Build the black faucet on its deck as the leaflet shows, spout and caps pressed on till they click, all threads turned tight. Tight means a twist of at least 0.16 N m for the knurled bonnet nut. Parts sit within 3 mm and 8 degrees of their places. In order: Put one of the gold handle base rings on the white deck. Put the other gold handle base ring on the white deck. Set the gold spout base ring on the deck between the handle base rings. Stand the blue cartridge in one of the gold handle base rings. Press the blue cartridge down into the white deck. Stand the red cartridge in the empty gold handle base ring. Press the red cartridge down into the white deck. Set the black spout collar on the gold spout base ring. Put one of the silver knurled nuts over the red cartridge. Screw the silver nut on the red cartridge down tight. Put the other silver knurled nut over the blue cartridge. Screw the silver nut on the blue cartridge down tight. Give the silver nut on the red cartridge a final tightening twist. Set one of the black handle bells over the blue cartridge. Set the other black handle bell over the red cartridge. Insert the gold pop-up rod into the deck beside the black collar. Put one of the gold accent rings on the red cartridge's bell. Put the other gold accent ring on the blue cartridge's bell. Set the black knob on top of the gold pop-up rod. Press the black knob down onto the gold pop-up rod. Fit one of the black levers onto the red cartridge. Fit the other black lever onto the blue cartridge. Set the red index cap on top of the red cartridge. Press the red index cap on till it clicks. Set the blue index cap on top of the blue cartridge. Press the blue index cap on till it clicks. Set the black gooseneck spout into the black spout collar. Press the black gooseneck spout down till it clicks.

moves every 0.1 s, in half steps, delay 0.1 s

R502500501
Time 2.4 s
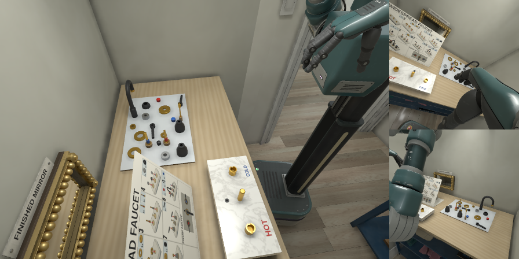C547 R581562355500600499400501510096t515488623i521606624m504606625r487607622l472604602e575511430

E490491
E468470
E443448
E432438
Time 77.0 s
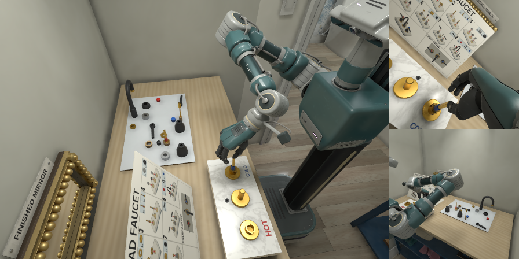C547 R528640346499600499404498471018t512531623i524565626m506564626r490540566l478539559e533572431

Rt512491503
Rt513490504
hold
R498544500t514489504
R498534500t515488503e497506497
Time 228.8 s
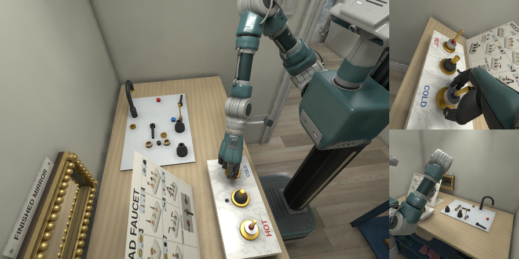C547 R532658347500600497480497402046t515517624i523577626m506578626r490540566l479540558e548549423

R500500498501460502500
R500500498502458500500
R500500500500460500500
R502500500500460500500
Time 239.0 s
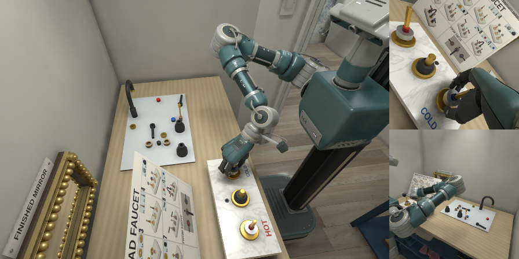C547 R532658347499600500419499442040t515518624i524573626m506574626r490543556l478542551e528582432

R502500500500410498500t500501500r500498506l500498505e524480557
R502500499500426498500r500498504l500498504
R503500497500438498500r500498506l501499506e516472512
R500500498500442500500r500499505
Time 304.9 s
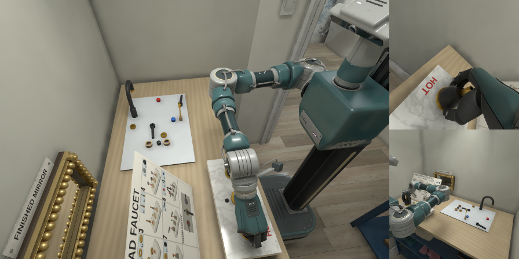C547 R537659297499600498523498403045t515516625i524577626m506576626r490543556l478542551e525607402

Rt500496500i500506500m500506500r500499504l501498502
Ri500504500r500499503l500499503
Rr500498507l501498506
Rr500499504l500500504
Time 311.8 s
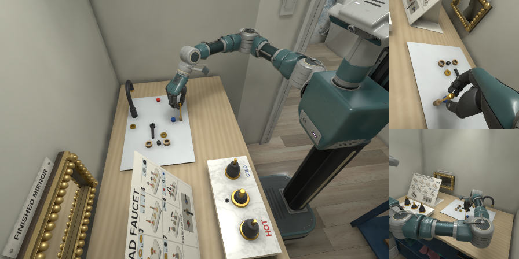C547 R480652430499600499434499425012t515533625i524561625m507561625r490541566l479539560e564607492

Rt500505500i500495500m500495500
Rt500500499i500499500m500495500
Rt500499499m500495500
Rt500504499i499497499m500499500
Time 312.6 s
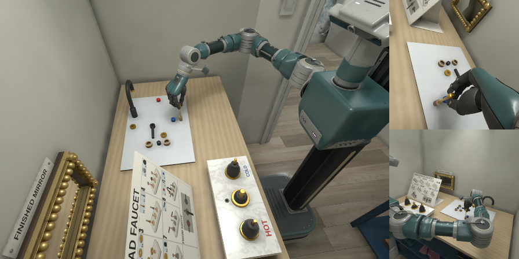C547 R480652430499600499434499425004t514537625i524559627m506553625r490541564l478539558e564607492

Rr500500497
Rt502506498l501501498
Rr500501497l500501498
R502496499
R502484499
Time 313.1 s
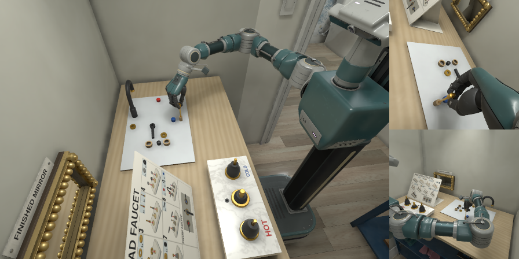C547 R480652430500600499434499425003t514537624i524558626m506553624r490541561l479540555e564607492

R502468499
R503456497
R507450489
R514454466
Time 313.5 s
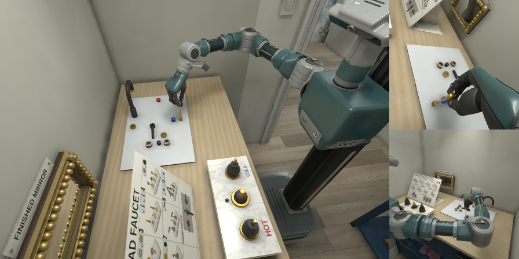C547 R480647430500600499434499425003t514537624i524558626m506553624r490541559l479540554e564606492

R526462440
R535472414t503506498e482482488
R542476401e475478482
R546482394
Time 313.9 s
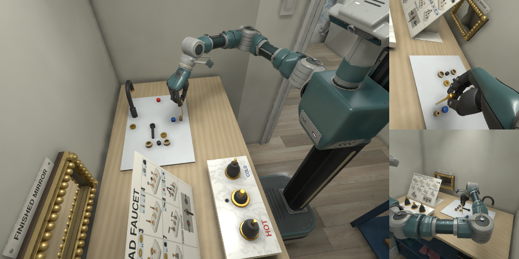C547 R484639420500600499434499425003t514537624i524558626m506553624r490541559l479540554e561603490

R546486394t503504499
R546488394
R546488394500500502500r500500501l500500501
R546490394e455476455
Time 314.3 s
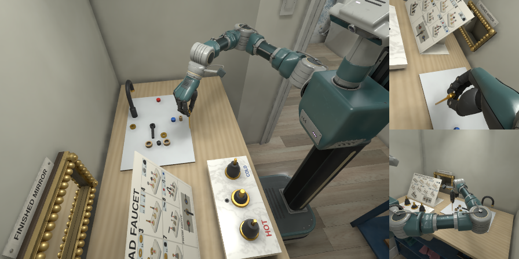C547 R493636398500600499434499425004t514537624i524558626m506553624r490541559l479540554e554599484

R546490394e451474445
R546490394e451472439
R546490394
R544490393
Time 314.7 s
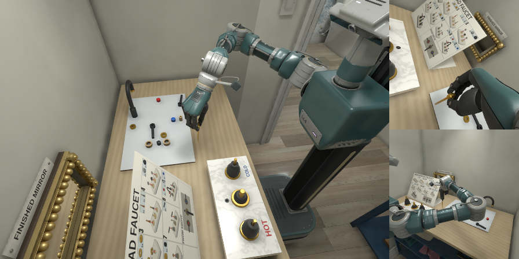C547 R501634377499600499434498425004t515537624i524558626m506553624r490541560l478540555e544594473

R544492393
R546492394e457474412
R546492394e462472407
R546494394e468474402
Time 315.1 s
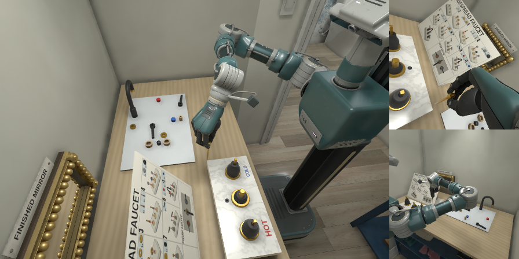C547 R510632355499600499434498425004t515537624i524558626m506553624r490541560l478540555e534589456

R546498394e473480397
R543502397
R541506405
R531516429
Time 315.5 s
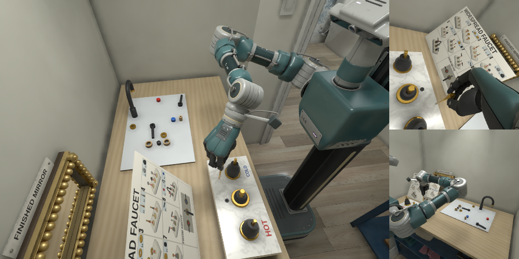C547 R519632333499600499434499425004t515537624i524558626m506553624r490541560l478540555e528584435

R521520454
R509514480
hold
hold
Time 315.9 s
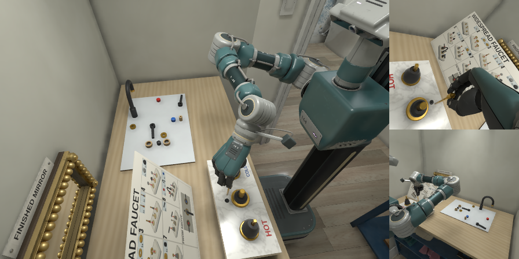C547 R523635322499600499434499425004t515537624i524558626m506553624r490541560l478540555e526585423

hold
hold
R502500499500502500500
R503506497498502500500
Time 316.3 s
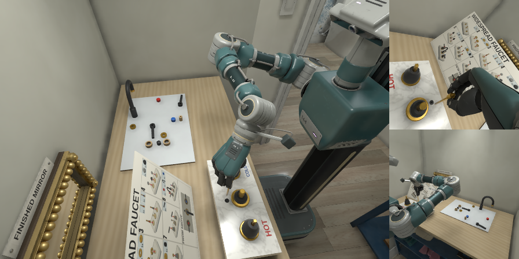C547 R523635323499600498434498425004t515537624i524558626m506553624r490541560l478540555e526585424

R506520493494500499500
R504528493492500498500
R503528495
R503522497498500500500e498510500
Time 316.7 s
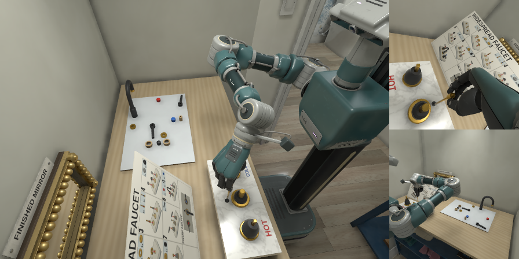C547 R523638322500600495433497426004t515537624i524558626m506553624r490541560l478540555e526588424

R503518497
R502510499
R502504499
hold
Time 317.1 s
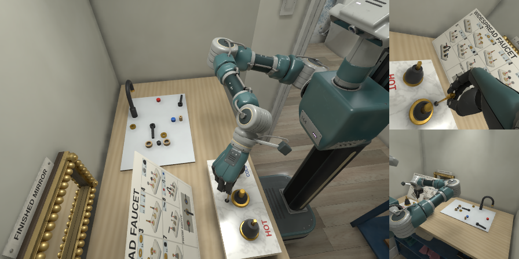C547 R523642321500600494433496426004t515537624i524558626m506553624r490541560l478540555e525590424

hold
R502496499
R502492499
hold
hold
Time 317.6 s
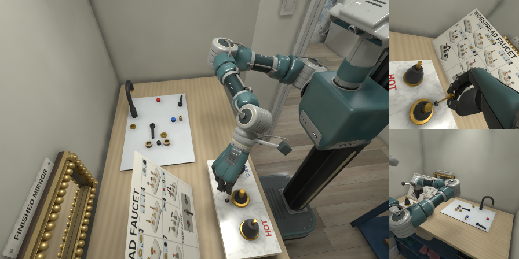C547 R524642321501600494433496426004t515537624i524558626m506553624r490541560l478540555e525589424

hold
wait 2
R500500498500500490500
R498500500503500480500
R496502499504500474500
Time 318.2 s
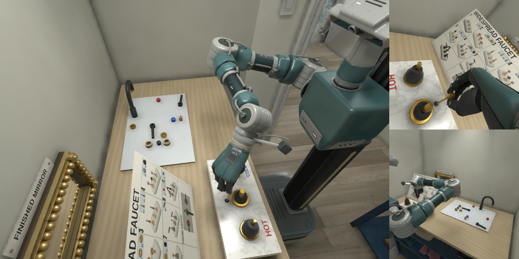C547 R524642321503600494433498426004t515536624i524558626m506553624r490541560l478540555e525590424

R496502499504498474500
R499502498
R500502498501500494500
R504506499
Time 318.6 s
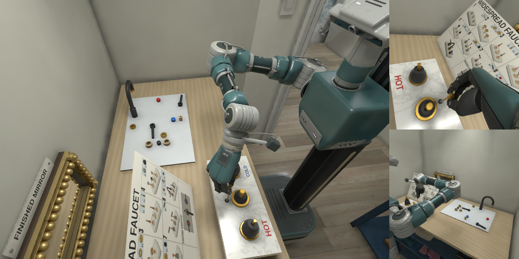C547 R523642321519598497434510425004t515536624i524558626m506553624r490541560l478540555e525593424

R502510499
R502510499
hold
hold
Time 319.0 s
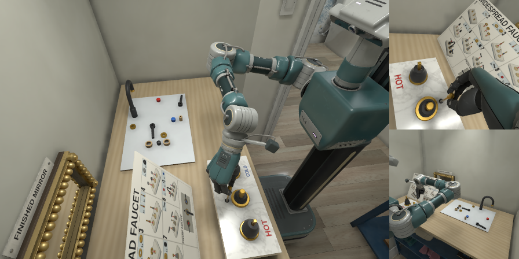C547 R523644321519598497434510425004t515536624i524558626m506553624r490541560l478540555e524593424

R502498499
R502500499
R500512498
R500524498
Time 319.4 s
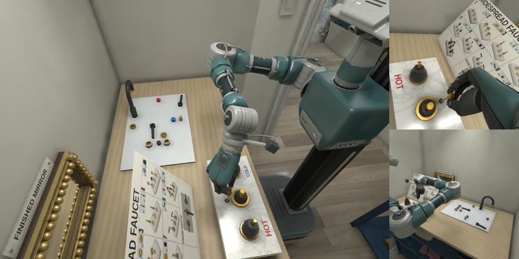C547 R523644321519598497434510425004t515536624i524558626m506553624r490541560l478540555e524594424

R500528498e498510500
R502522499
R504512499
hold
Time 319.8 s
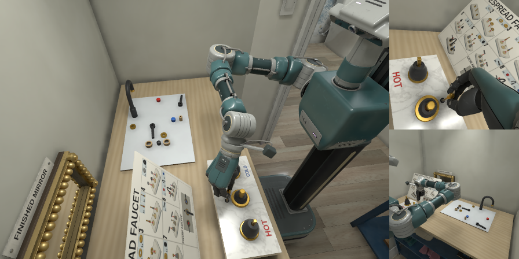C547 R523649321519598497434510425004t515536624i524558626m506553624r490541560l478540555e524595424

R502502499
hold
Rt501504499i499496499
Rt500501500i500499500
Rt500499500i500501500
Rt500499500i500501500m500502500
Rt500498500i500502500m500503500
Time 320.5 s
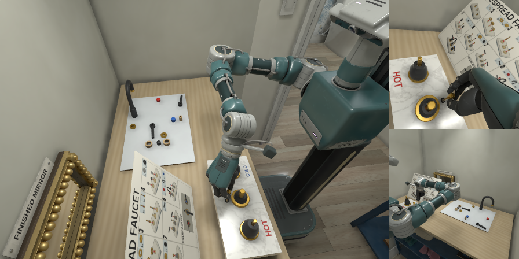C547 R523649321519598497434510425006t514535625i524559626m506553624r490541560l478540555e524596424

R502500499t500497500i500503500m500504500
Rt500495500i500505500m500508501r500500501l500500501
Rt501490500i500509500m500513501r500500502l500500502
Rt501490500i499510500m500513501
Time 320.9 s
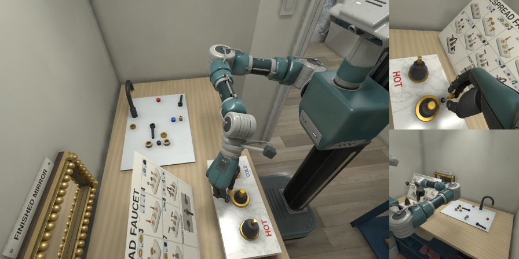C547 R523649321519598497434510425015t514531625i524563626m506560625r490541561l478540555e524596424

Ri499507499r500500502l500500502
Rr500500502
Rm501502500l500500502
Rr500500502
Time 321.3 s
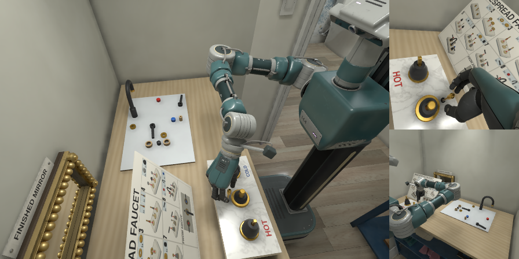C547 R523649321519598497434510425033t515523625i523572625m506571626r490541563l478540557e524596424

hold
Rr500499501l501499501
Rr500499501
R502498499
R502486499
R502470499
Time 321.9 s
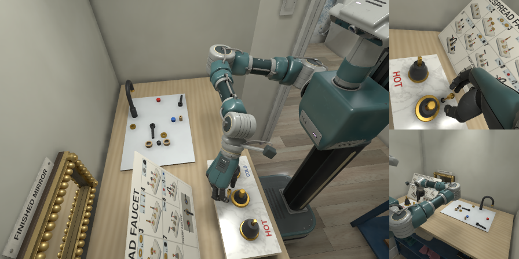C547 R523649321519598497434510425035t515522625i523572625m507572626r490540566l479539559e524596424

R500460502
R494460509500502502500
R473470527500508502500
R452482546501512502500
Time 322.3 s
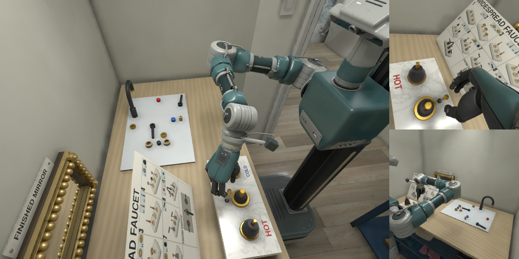C547 R522641323518598496433509426035t515522625i523572625m507572626r490540566l479539559e525593425

R433496566501516504500e508500561
R422504576501516504500e511504568
R420510580501518504500e513510569
R420514578501518504500e512516560
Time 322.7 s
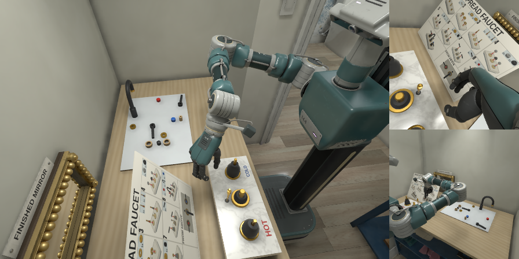C547 R507641337516599495426508434035t515522625i523572625m507572626r490540566l479539559e526592436

R422516578501518504500e514514555
R422518578501518504500
R420518578503518505500
R420518578503518505500
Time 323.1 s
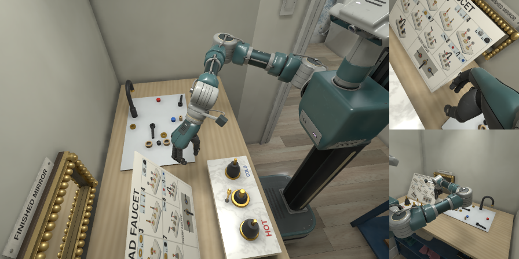C547 R491644353512599493417506444035t515522625i523572625m507572626r490540566l479539559e529595448

R421516576503518505500
R422518578501518504500
R422518578501518506500e511510525
R420516578503518507500
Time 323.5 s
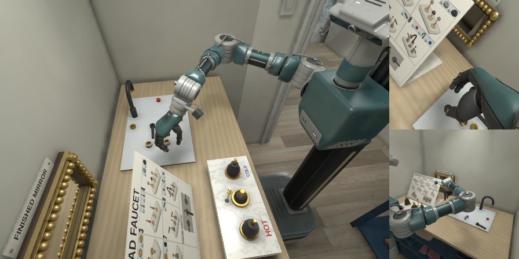C547 R474648370509599493411505455035t515522625i523572625m507572626r490540566l479539559e531599455

R421514576503518505500
R420516578503518505500
R420518578503518505500
R421518576503518505500
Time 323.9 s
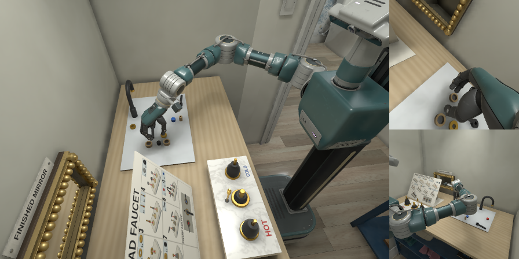C547 R457652386505600494406503467035t515522625i523572625m507572626r490540566l479539559e533601459

R421518576503518505500e493510488
R422518576503518505500
R422518576503518505500
R422522576503518505500
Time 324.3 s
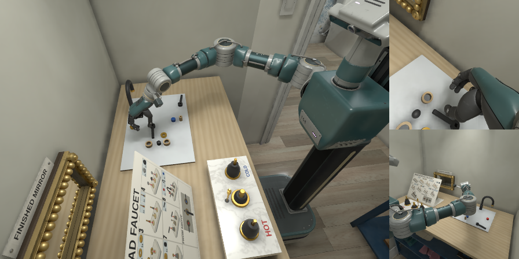C547 R440656403502600496402501479035t515522625i523572625m507572626r490540566l479539559e532604457

R423528572503516505500
R431530566503516505500
R450532548503512503500
R471528528503510503500
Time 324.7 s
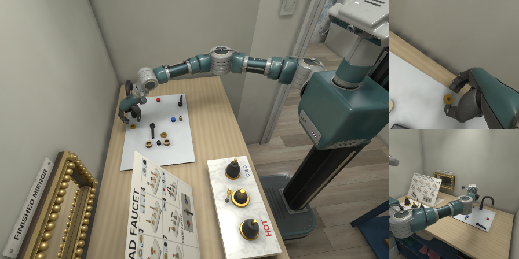C547 R425662418499600497400499491035t515522625i523572625m507572626r490540566l479539559e528609449

R489518512
hold
hold
hold
hold
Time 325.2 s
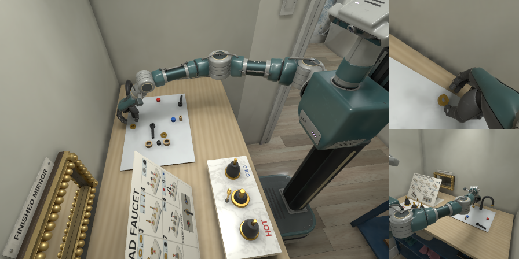C547 R422665420498600499400498494035t515522625i523572625m507572626r490540566l479539559e527612445

R503512497
R505524495502500500500
R505534495
R505530495
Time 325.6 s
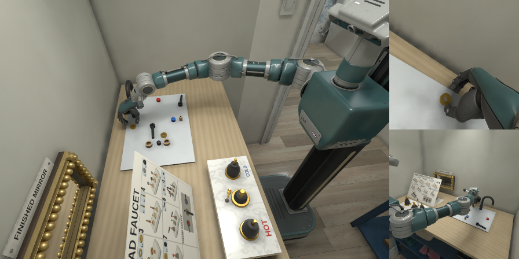C547 R422669420498600499400498494035t515522625i523572625m507572626r490540566l479539559e527613444

R505526497
R505518497
R502508499
hold
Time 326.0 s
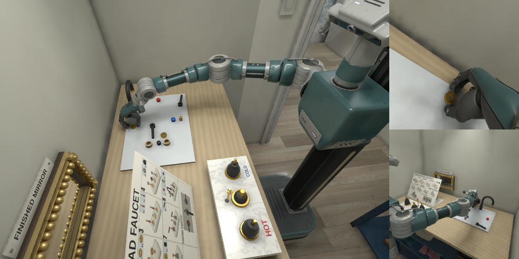C547 R422673420498600499400498494035t515522625i523572625m507572626r490540566l479539559e527616444

hold
Rt500504500i500498500m500496500
Rt500506500i500496500m500494500
Ri500496500m500494500
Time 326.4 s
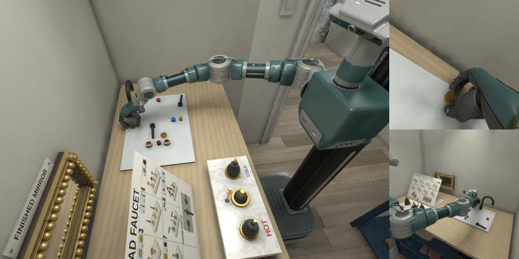C547 R422673420499600499400498494033t515522625i523571625m507570626r490540566l479539559e527616443

Rt500507499i500496500m500494499
Rt500507499i500496500m500494499
Ri500496500m500494499
Rt500501500i500496500m499500500
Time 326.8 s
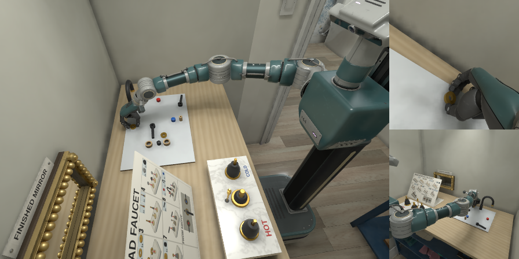C547 R422673420499600499400499494024t515526625i523566625m507564625r490540566l479539559e526616443

Ri500495500
R504504499t500505499i500499500m500498499
Rt501508498i500499499m500495498r500500498l500500498
Rm500496499r500500497
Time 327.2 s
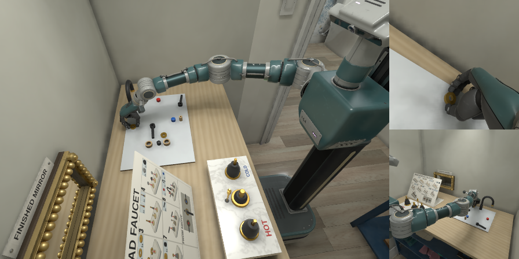C547 R422673420498600499400498494023t514525625i524564626m506564625r490540566l479539559e526616443

Rt501508498i500498499m500496499l501500497
Rr500500497
Rt501508499r500500497l500500498
hold
R504500499r500501498l500501498
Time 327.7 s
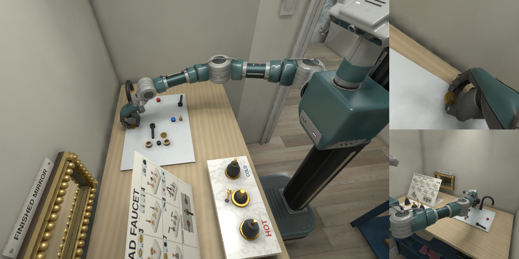C547 R422673420499600499400498494023t515526624i524564625m506563625r490540561l479539556e527616443

R508488494500498500500e498490501
R516472485e505478515
R538458462500494500500e512468536
R559454442502490500500
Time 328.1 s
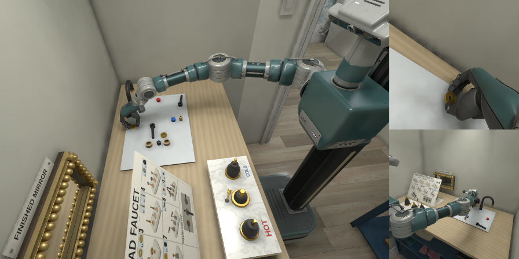C547 R423671419499600499400499493022t515527625i524564625m506564626r491541560l479540554e527613445

R573456427502488500500
R577460419500488500500
R579466418500488500500
R579470418500488500500
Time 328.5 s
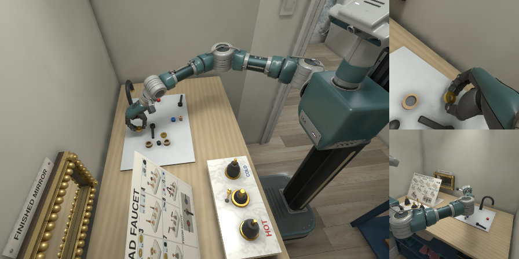C547 R436663405498600500401498485022t515527625i524564625m506564626r491541560l479540554e530607454

R579470416500488500500e501476502
R579472416500488498500e499478496
R579472416500488498500e498478491
R579474416500488498500e495480485
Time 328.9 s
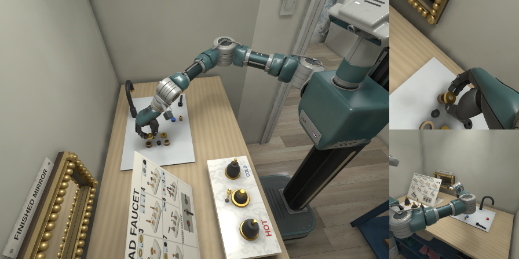C547 R451657388498600500403498477022t515527625i524564625m506564626r491541560l479540554e531602456

R579472418500488500500
R579472416500488500500
R579472416500488500500
R577474415500488498500
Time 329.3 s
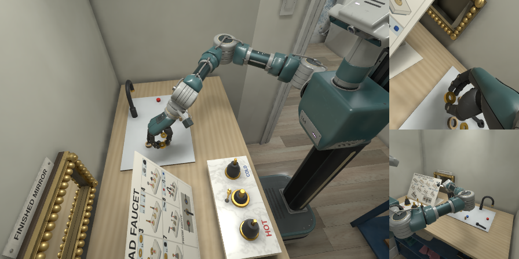C547 R467652371498600500405498469022t515527625i524564625m506564626r491541560l479540554e530598452

R577472415500488500500e488474456
R577472415500488500500
R579472418500488500500
R579472418500488498500
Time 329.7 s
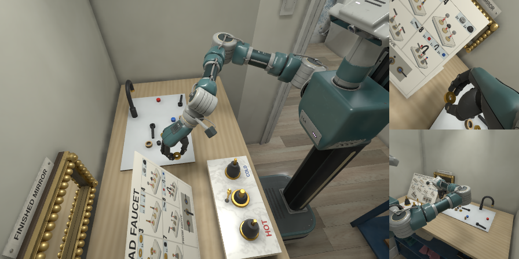C547 R483646354498600500408498461022t515527625i524564625m506564626r491541560l479540554e528593444

R579472418500488500500
R579474416500488500500e493476435
R579474416500488500500e496474429
R577472415500488500500e499476426
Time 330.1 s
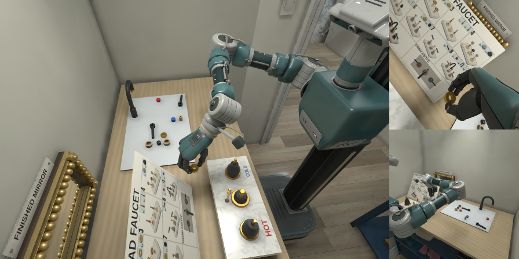C547 R498641337498600499411498453022t515527625i524564625m506564626r491541560l479540554e526589432

R577474415500488500500e501480424
R577476415500488500500e505482419
R579478416500488500500e509482418
R579480416500488500500e513484417
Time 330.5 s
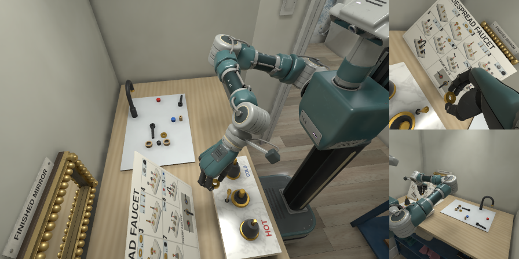C547 R514635320498600499416498446022t515527625i524564625m506564626r491541560l479540554e527584416

R577484417500490500500e517486418
R573490425498490500500m500495498r499501499
R556502443498492500500
R535510463500494500500
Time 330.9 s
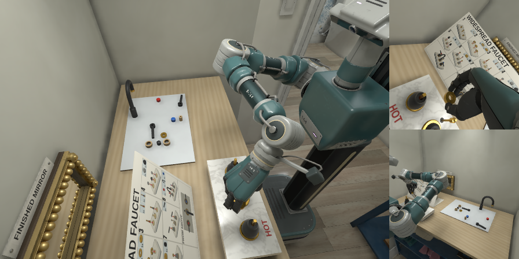C547 R530632303498600499420498440022t515527625i524564625m507563626r490541559l479540554e530581399

R516510483500496500500
R507504496
hold
R502500500
